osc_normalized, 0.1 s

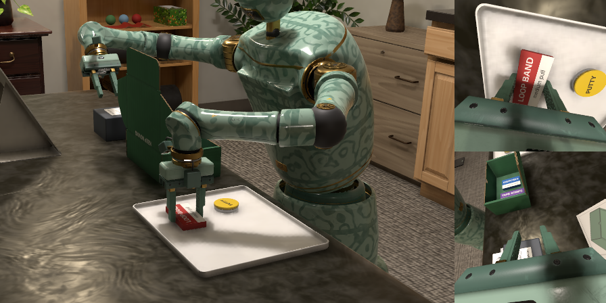R 586 -314 823, 0 70 -71, 100 0 0, 40. L 632 322 691, 1 -1 -100, -100 7 -1, 54. Base. Camera 1227 1575 1294, -46 -83 -31, -88 48 3

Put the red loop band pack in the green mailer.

[0.000, 0.000, 0.000, 0.000, 0.000, 0.000, 0.27, -0.005, -0.002, 0.075, 0.000, 0.001, 0.027, 0.11, 0.000, 0.000, 0.000]
